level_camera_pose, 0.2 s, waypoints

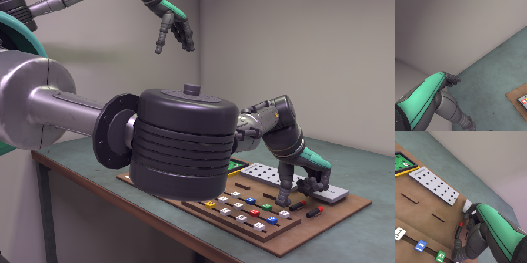R 188 357 789, 1 100 2, 74 -2 68, 31, tips 15 15 108, 16 79 108, 6 43 74, -10 40 66, -21 39 59. L -63 98 1234, 0 100 0, -71 0 -70, 96, tips 15 12 123, 21 -106 124, 4 -106 125, -13 -107 122, -28 -104 102. Base. Camera 378, 0 26 96, 100 1 0
R547589447501600502574498568031t500500500i500500500m500500500r500500500l500500500 L484525559500600500429500430096t500500500i500500500m500500500r500500500l500500500 B500500500

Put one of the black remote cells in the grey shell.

R547592447501600502574498568032t500499501m500500499l500500499
